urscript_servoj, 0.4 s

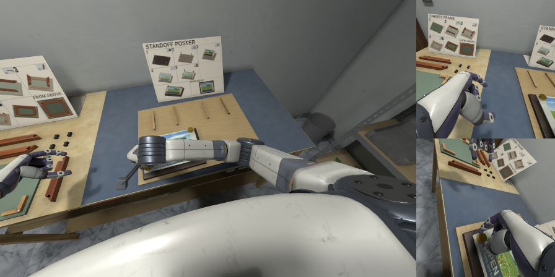R joints 44 2 -72 109 22 -86 40, 390 163 69, 0 1 -100, 70 71 0, 3, tips 2 33 124, 28 58 126, 7 44 69, -10 42 62, -22 41 56. L joints 29 111 -63 125 9 -5 136, 428 401 150, 28 -58 -77, -90 -44 0, 38, tips 11 -9 124, 21 -88 125, 5 -36 72, -9 -34 63, -20 -35 59. Torso joints 705. Base. Head -15 56. Camera 118 -18 584, 54 -14 -83, -26 -97 0
servoj([0.7682, 0.0433, -1.2611, 1.9093, 0.3908, -1.5018, 0.6973]) # right
rq_move(247) # right
set_thumb([0.002, 0.033, 0.124]) # right
set_index([0.028, 0.058, 0.126]) # right
set_middle([0.007, 0.044, 0.069]) # right
set_ring([-0.010, 0.042, 0.062]) # right
set_little([-0.022, 0.041, 0.056]) # right
servoj([0.5026, 1.9374, -1.1008, 2.1901, 0.1590, -0.0886, 2.3749]) # left
rq_move(155) # left
set_thumb([0.011, -0.009, 0.124]) # left
set_index([0.021, -0.088, 0.125]) # left
set_middle([0.005, -0.036, 0.072]) # left
set_ring([-0.009, -0.034, 0.063]) # left
set_little([-0.020, -0.035, 0.059]) # left
set_torso([0.705])
set_base([0.000, 0.000, 0.0000])
set_head([-0.2620, 0.9788])

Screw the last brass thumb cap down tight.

rq_move(255) # right
set_thumb([0.015, 0.038, 0.123]) # right
set_index([0.020, 0.052, 0.123]) # right
set_little([-0.021, 0.041, 0.055]) # right
rq_move(156) # left
set_index([0.022, -0.087, 0.125]) # left
set_ring([-0.009, -0.034, 0.064]) # left
set_base([0.000, 0.000, -0.0001])
